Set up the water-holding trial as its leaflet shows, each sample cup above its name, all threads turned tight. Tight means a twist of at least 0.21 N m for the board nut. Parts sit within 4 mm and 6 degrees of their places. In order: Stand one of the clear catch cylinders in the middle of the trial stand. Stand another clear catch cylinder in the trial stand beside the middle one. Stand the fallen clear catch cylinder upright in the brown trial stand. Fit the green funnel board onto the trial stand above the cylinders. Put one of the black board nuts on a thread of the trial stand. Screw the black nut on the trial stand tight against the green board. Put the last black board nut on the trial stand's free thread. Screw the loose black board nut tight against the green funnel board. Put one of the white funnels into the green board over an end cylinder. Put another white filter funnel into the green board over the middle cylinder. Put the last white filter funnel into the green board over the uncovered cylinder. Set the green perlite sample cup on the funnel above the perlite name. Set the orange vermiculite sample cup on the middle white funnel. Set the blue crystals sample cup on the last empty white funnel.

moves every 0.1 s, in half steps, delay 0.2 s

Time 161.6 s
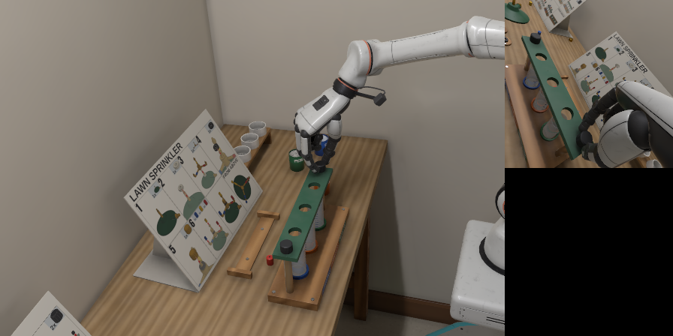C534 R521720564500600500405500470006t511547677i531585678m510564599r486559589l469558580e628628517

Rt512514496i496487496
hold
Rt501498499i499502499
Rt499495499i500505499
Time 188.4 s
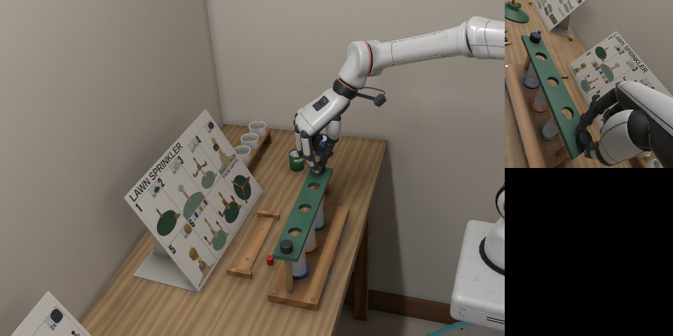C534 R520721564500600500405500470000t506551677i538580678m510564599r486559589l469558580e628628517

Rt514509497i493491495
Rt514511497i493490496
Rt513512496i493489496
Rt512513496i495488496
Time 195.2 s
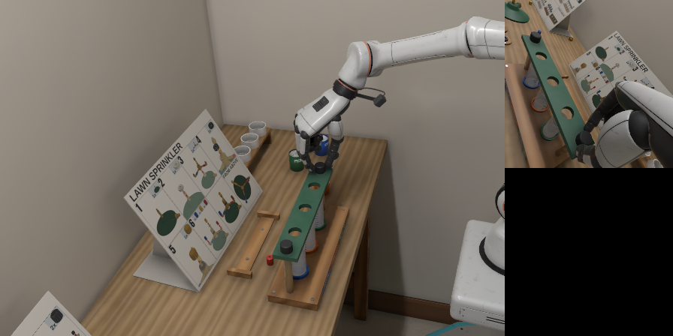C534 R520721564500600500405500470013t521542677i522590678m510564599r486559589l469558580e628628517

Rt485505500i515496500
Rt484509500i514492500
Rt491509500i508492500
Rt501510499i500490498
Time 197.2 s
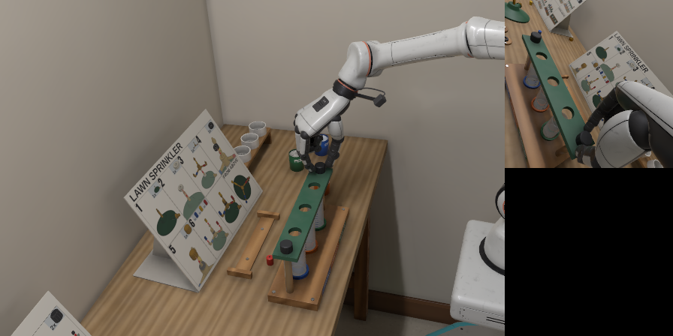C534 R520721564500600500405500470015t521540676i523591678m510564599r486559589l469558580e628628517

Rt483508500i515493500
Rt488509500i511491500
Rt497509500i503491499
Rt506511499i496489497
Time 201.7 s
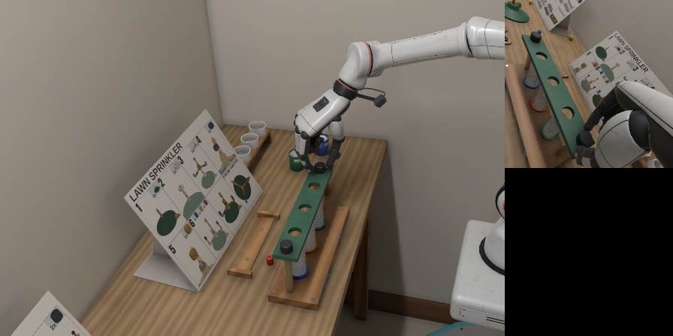C534 R521721564500600500405500470016t521540676i523593678m508562606r486557594l470555584e628628517

hold
Rt500505500i501495500
Rt499506500i500498500
Rt500506498i500494498
Rt501516495i501484495m500500496r500500496l500501497
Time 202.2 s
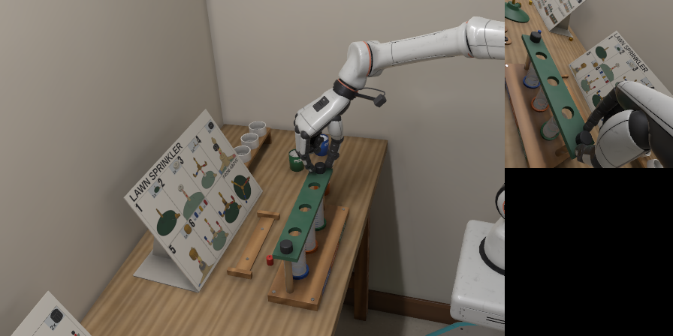C534 R521721564500600500405500470010t521544677i524590679m507562605r486557594l470555584e628628517

Rt502525491i503475491l501500496
Rt503527490i504474490m501500495r500500496l501501496
R500498500500504500500i504474491m501500496r500500496l501501496
R500498500500510500500t502527491i502474490m501500496r500500496
R501496499500516500500m501500496r500501496l500501497
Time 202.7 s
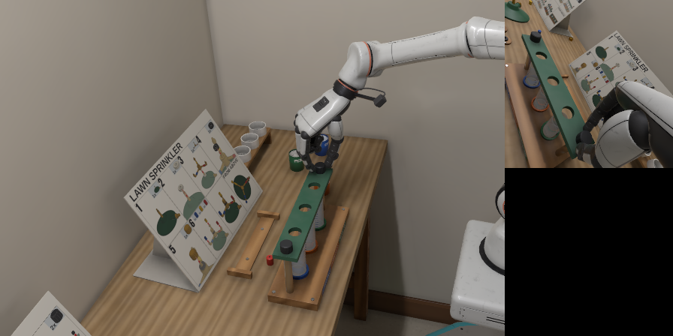C534 R521721564500600500405500470008t522546676i524588678m508562601r486557590l470556580e628628517

R501496499500518500500m500500496r500501496l500501497
R501496501500518500500t504527491m500500496r500501496l500501497
R501496501501518501500t505524492i503478492m500500496r500501496l500501497
R501496501501516501500t505517496i502485496m500500496l500501497
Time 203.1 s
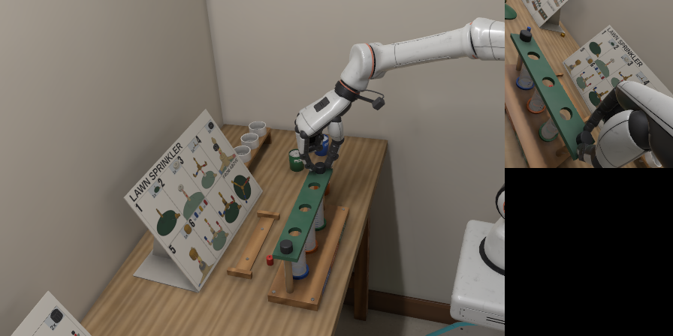C534 R521721564500600499402500482008t519545676i522587677m509562595r486558584l470558575e631628515

R501496501501518501500t506518495i502484495m500501496r499502498l500501498
R501496501500518500500t507521494i503481494
R500496500500516500500t507524493i503478493m500501499r499502499
R501496501501514501500t507526491i503476491
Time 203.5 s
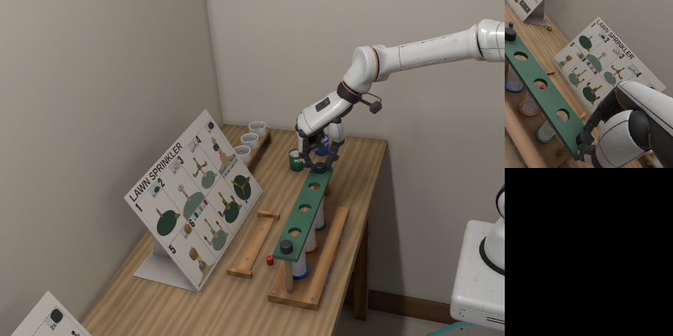C534 R521721564500600500400500493008t519545676i522588678m509563590r486559580l469559572e633628513

R501496501501514501500t508528491i503475491
R501496501501512501500
R501496499500508500500
R501496499500506500500
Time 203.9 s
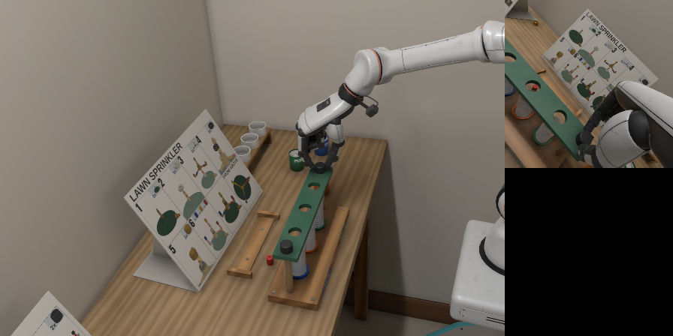C534 R521721564500600500400500505008t518546676i522587678m509564589r485561580l469559572e635628511

R501496499500506500500
R501494499501506501500
R501496499501506501500t510527491
R501496499500506500500
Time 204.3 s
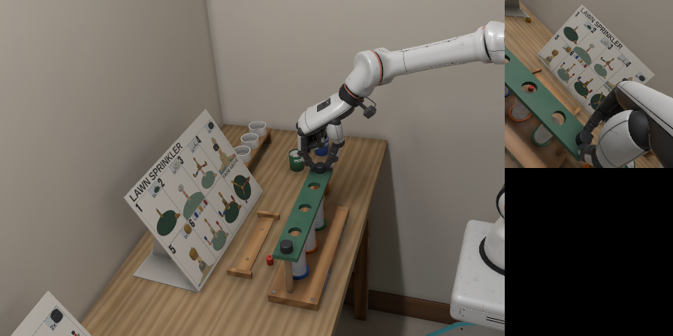C534 R521721564500600500400500509008t517546676i522587678m509564589r485561580l469559572e636628511

R501496499500506500500
hold
R501496499500504500500
R501496499500506500500
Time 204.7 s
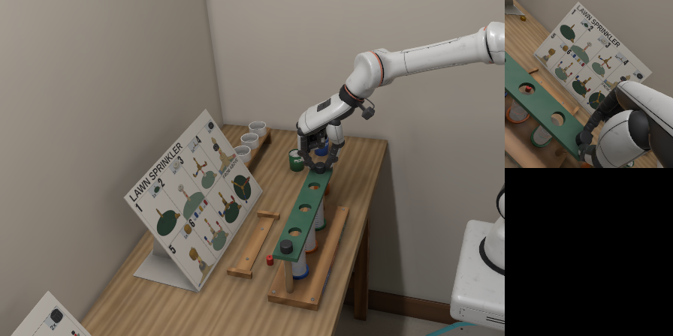C534 R521721564500600500401500513008t517546676i522587678m509564589r485561580l469559572e637628511

R501494499500506500500t512527491
R501494499501506501500
R500496500501506501500
R501496499500506500500
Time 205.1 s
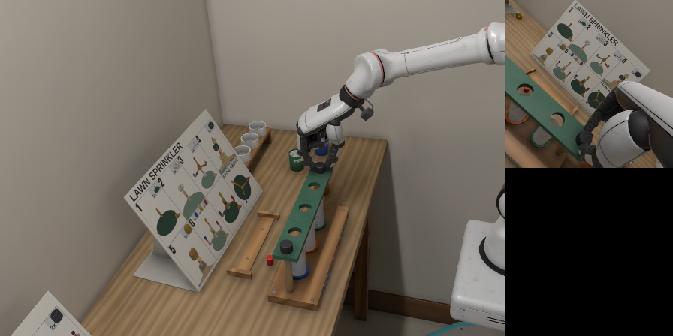C534 R521721564500600500401500515008t517546676i522587678m509564589r485561580l469559572e637628510

R501496499500506500500
R501496499500508500500
Rt514528491i504476491
R500496500500506500500
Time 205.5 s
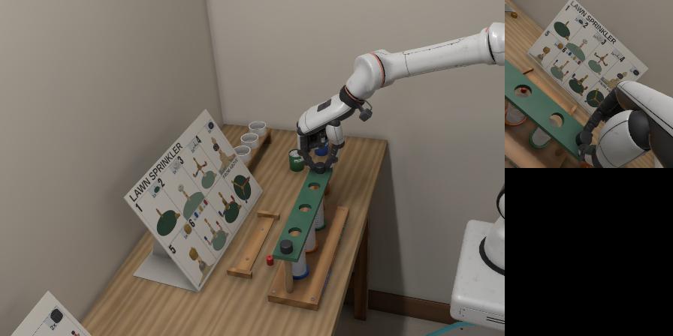C534 R521721564500600500402500518008t517546676i522587678m509564589r485561580l469559572e638628510

R501498499500500500500
hold
hold
Rt508528490
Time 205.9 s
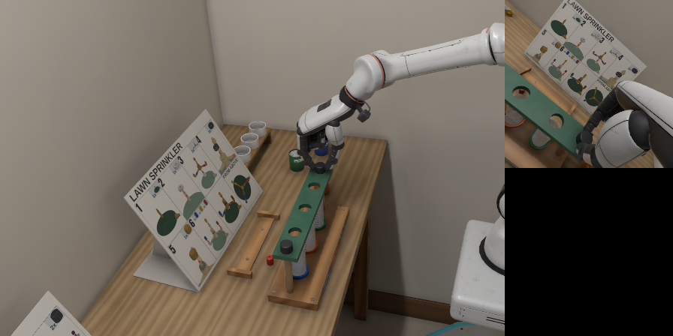C534 R521722564500600500402500520008t522546677i522587678m509564589r485561580l469559572e638628510

hold
Rt506521494i503482494
Rt502507498i501494498
R501496501t500499500i500501500
Rt500499500
Rt501499500i500501500
Rt501499500i500502500
Rt500494500i499505500m500499502r500499502l500499502
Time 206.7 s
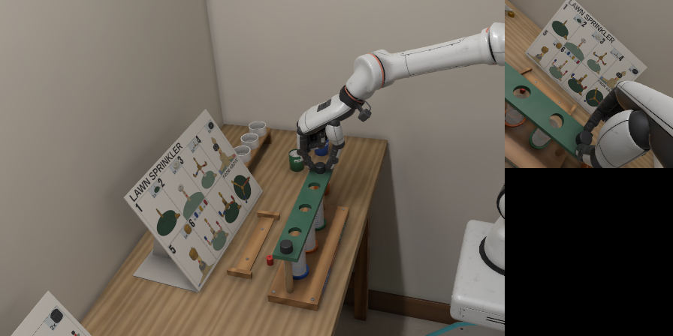C534 R521721564500600500402500520013t522543677i522590678m509564589r485561580l469559572e638628510

Rt500490500i499509500m500501505r501496504
Rt500493500i500507500m500499506r500498508l501497507
R501498499t500497500i500503500m500499511r500499506l501499504
R501494499r500500504l501498507
R501480499m499500507r500500503l501499506
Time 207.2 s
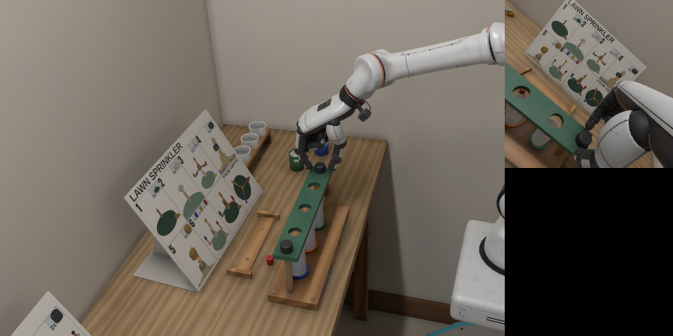C534 R521721564500600500402500520025t522534677i522599678m509563595r486558586l469557577e638628510

R501466501500498500500r500500503l501499505
R497454506m500500503r500500503
R490446513r500500503
R481456521m500500501
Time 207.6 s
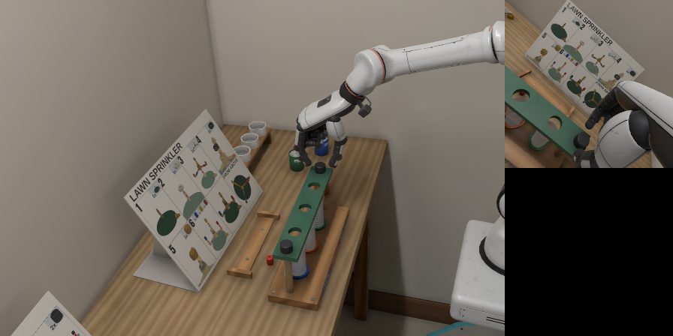C534 R521717564500600500402500520025t522534677i522599678m509562604r486557590l470555583e639628509

R478470524r500500502
R486484517
R496494507
hold
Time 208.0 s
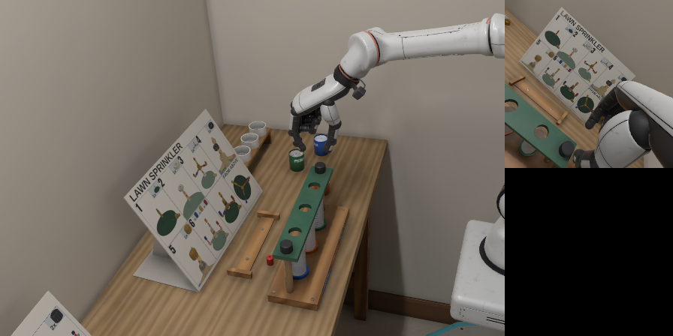C534 R516708568501600500402501519025t522534677i522599678m509562605r486557594l470555584e635628512

hold
Rt500499500i500503501m500500501
Rt499489502i501512502m499501516
Rt500473502i504529502m498513544
Rt500459499i509539499m497554564
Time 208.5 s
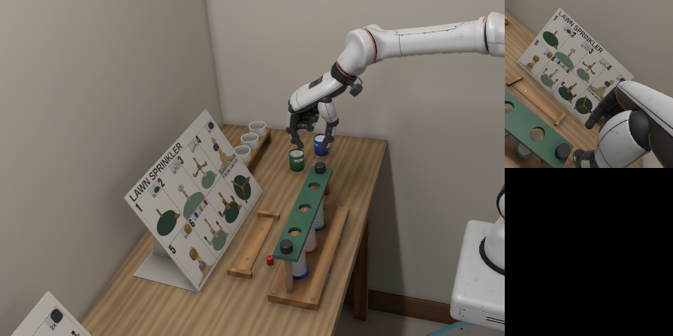C534 R516708569500600500402500519027t521533677i522601679m509561607r486557594l470555584e635628512

Rt501468498i507529498m500582550
Rt500479496i507515498m502568521
Ri504507498m503532502
Rm501509499
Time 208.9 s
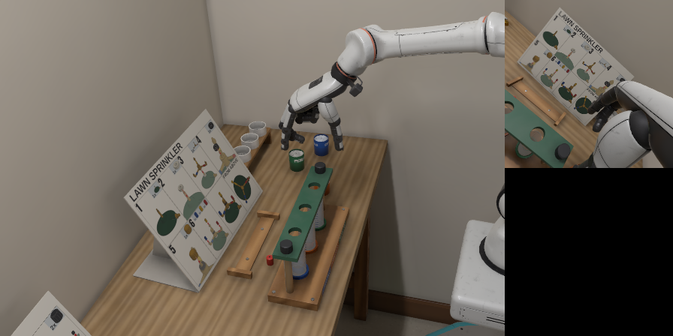C534 R516708569500600500402500519114t521493677i530641679m506616676r486557594l470555584e635628512

hold
Rt500499500
hold
hold
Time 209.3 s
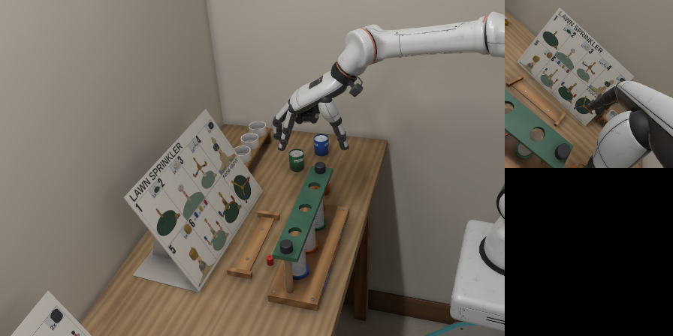C534 R516708569500600500402500519136t521485675i533645678m509649678r486557594l470555584e635628512

hold
R497506525t500505502i500497500m500494500
R493514554t500511502i500491500m500489500
R486524578t500511501m500488500
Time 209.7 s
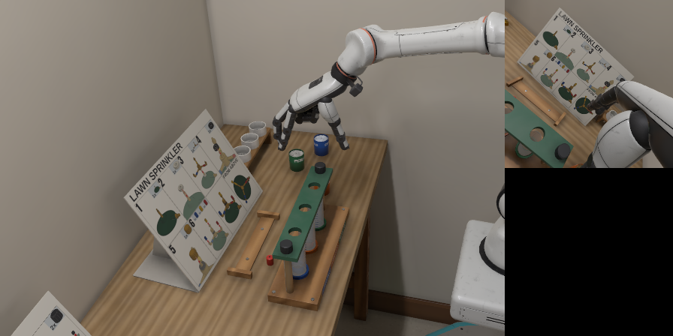C534 R516708569500600500402500519136t521484675i533644678m509648678r486557594l470555584e634628512

R478528590t500511500i501496498m500488500
R468532594t500509499i501494499m500488500
R460534594t500511500i500490500m500488500
R449536591t500512500i500489500m501488500
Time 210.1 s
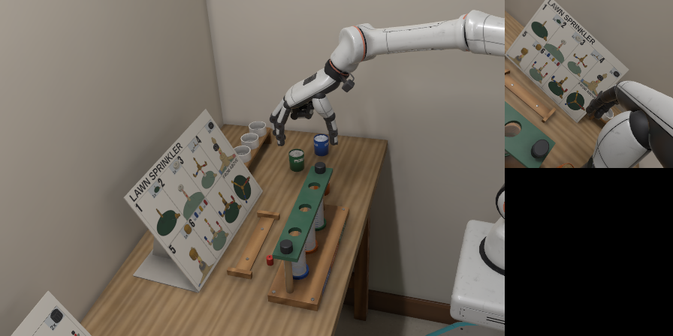C534 R512712583501600500402501519115t521498677i533635678m508634678r486557594l470555584e625629520

R442534584t500512500i500489500m501488500
R433534575t500510500i500489500m500489500
R424534568t500509500i500490500m500495500
R415532556t500503500i500495500m500497500
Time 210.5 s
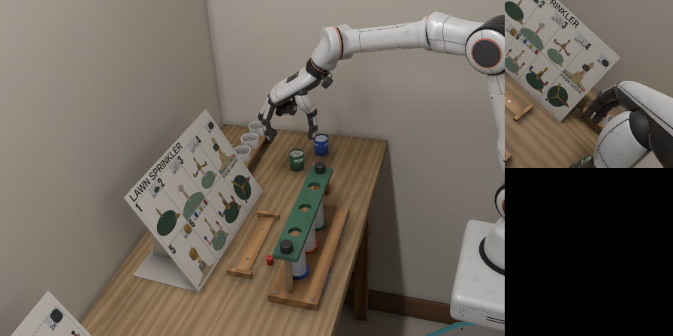C534 R499721605502600499402502519082t521514677i534619678m509616678r486557594l470555584e605637539

R410532548t500503500i500497500
R407530536t500501500
R409526529503500506500t500505499i500496499m500496499r500500498l500500498
R419520520t500501500i500499500m500499500r499500500l500500501
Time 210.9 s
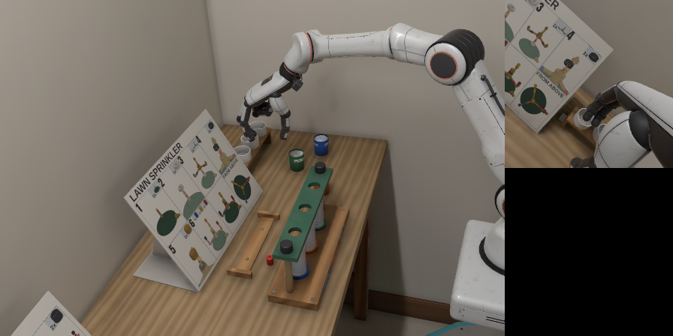C534 R483728616502600499402502519070t521520677i534612678m509612678r486557594l470555584e593647549

R440516513i500501500m500501500l500500501
R466506505r500500501
R489500500503500503500
hold
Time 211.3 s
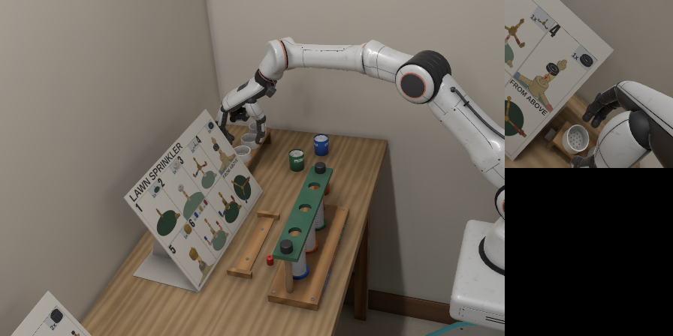C534 R465733621501600499402501519067t521522677i534611678m509611678r485557594l469555585e579662556

hold
R500498497
hold
R500496497
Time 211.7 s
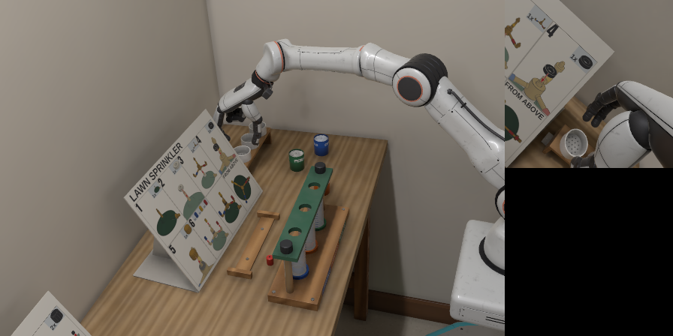C534 R465733621500600500402500519068t521522677i534611678m509611678r486557594l469555585e579662556

hold
hold
hold
R503512497
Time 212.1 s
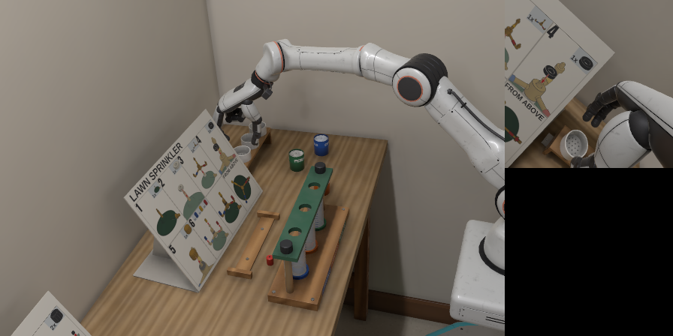C534 R464733620500600500402500519068t521522677i534611678m509611678r486557594l469555585e579662556

R503526497
R501536499
R501536499
R501534499
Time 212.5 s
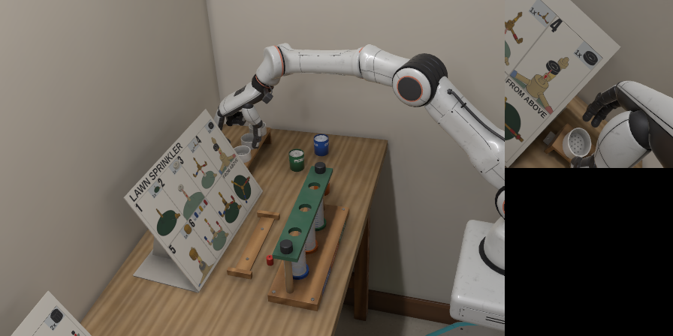C534 R464738620500600500402500519068t521522677i534611678m509611678r486557594l469555585e579662556

R501524499
R501512499
hold
hold
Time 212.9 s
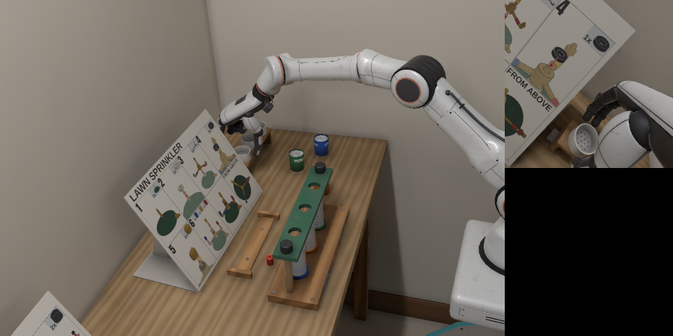C534 R464744620500600500402500519068t521522677i534611678m509611678r486557594l469555585e579663556

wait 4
R503498500
hold
hold
hold
Rt500506500i500495500m500495500
hold
Rt500505500i500495500m500495500
Rt500504500i500495500m500496500
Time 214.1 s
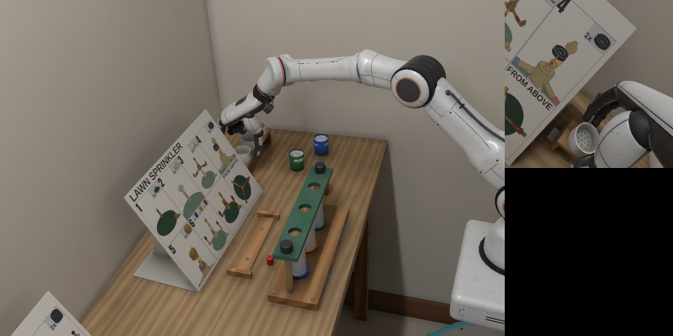C534 R464744620500600500402500519062t521525677i534608678m509608678r486557594l469555585e579663556

Rt500504500i500495500m500496500
Rt500504500i500495500m500496500
Rt500499500i500499500m500496500
Rt500501500i500499500m500501500
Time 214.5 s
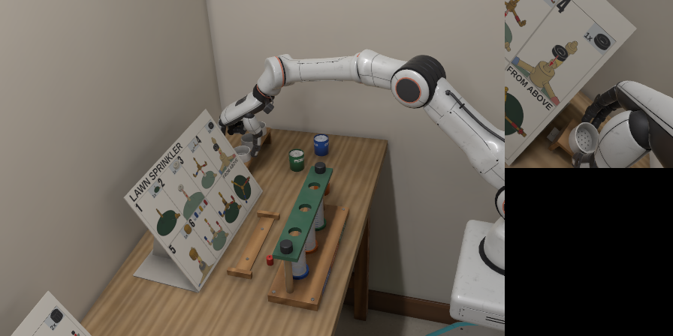C534 R464744620500600500402500519052t522529677i534602678m509603678r486557594l469555585e579663556

Rt500507499i499497500m500499500r500500499l501500499
Rt501514498i499494499m500496499r500500496l501501496
Rt501516497i499492498m500493498
Rr500500496l501501496
R501486499t501515497i499491498m499492498r500500496l501501496
